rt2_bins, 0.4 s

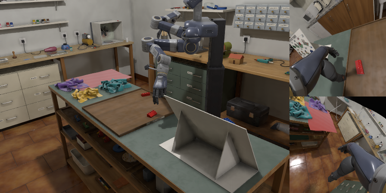R 303 -499 310, 0 0 -100, 100 0 0, 96, tips 15 -12 123, 21 106 124, 4 106 125, -13 107 122, -28 104 102. L 287 548 128, -1 1 -100, -17 -99 -1, 76, tips 15 -1 124, 24 -92 126, 6 -92 125, -10 -40 66, -21 -39 59. Base. Camera 171 1853 707, 14 -91 -39, -99 -13 -5

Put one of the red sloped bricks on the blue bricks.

0 128 128 128 128 128 128 0 128 128 128 128 128 128 128 128 128 128 128 128 128 128 128 157 112 87 126 126 63 54 128 128 128 128 128 128 128 128 128 128 128 128 128 128 128 128 128 128
